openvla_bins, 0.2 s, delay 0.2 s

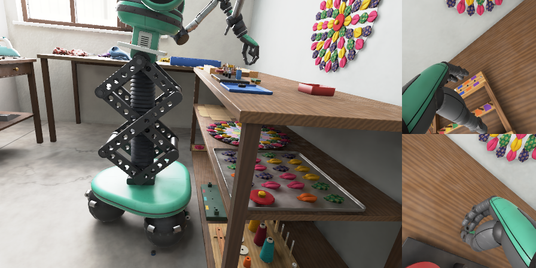R 250 -376 1254, -9 94 31, 100 9 4, 6, tips 16 37 123, 23 59 125, 6 57 125, -10 43 56, -22 42 51. L 209 -613 1469, -9 95 31, -99 -5 -12, 96, tips 15 12 123, 21 -106 124, 4 -106 125, -13 -107 122, -28 -104 102. Base. Camera 916, 9 -95 -31

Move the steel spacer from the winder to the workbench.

129 147 136 129 124 128 0 128 128 128 128 128 128 128 128 128 128 128 128 128 128 128 128 128 128 128 128 128 255 128 128 128 128 128 128 128 128 128 128 128 128 128 128 128 128 128 128
